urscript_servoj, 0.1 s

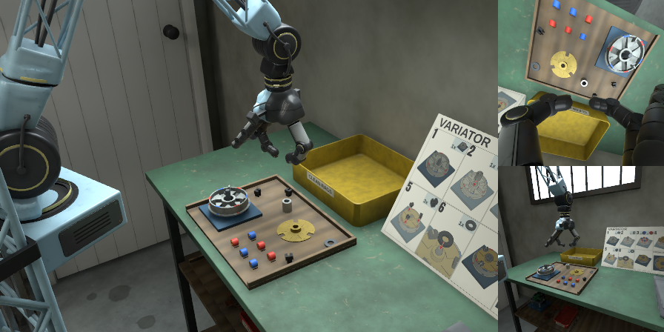R joints 30 22 2 121 -1 38 -111, 536 -252 175, 0 1 -100, 11 99 1, 26, tips 0 -26 158, 30 124 157, 0 23 160, -30 124 157. Torso joints 501. Camera -338 -911 759, 66 58 -48, 62 -78 -9
servoj([0.5252, 0.3777, 0.0417, 2.1054, -0.0150, 0.6669, -1.9367])
rq_move(211)
set_thumb([0.000, -0.026, 0.158])
set_index([0.030, 0.124, 0.157])
set_middle([0.000, 0.023, 0.160])
set_ring([-0.030, 0.124, 0.157])
set_torso([0.501])

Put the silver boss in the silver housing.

servoj([0.5272, 0.3699, 0.0436, 2.1025, -0.0154, 0.6769, -1.9367])
set_index([0.030, 0.126, 0.157])
set_middle([0.000, 0.024, 0.159])
set_ring([-0.030, 0.126, 0.157])
set_torso([0.477])
